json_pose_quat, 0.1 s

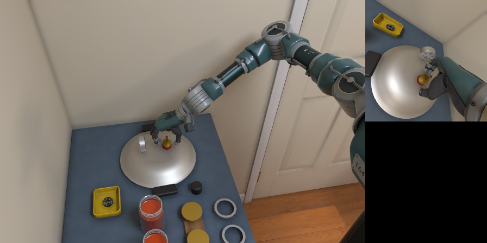R 499 -426 84, -1 0 -100, 96 -30 -1, 47, tips 15 15 124, 24 77 125, 6 77 125, -10 42 62, -22 40 56. Base. Camera 584 342 944, -13 -70 -70, -98 18 0
{"arm": {"position": [0.499, -0.426, 0.084], "rotation": [0.003, -0.805, -0.594, 0.003], "gripper": 0.047, "thumb": [0.015, 0.015, 0.124], "index": [0.024, 0.077, 0.125], "middle": [0.006, 0.077, 0.125], "ring": [-0.010, 0.042, 0.062], "little": [-0.022, 0.040, 0.056]}, "base": [0.000, 0.000, 0.000]}

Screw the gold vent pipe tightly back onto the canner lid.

{"arm": {"position": [0.500, -0.425, 0.084], "rotation": [0.003, -0.711, -0.704, -0.002], "gripper": 0.046, "middle": [0.006, 0.078, 0.125], "ring": [-0.010, 0.042, 0.063], "little": [-0.021, 0.040, 0.057]}}
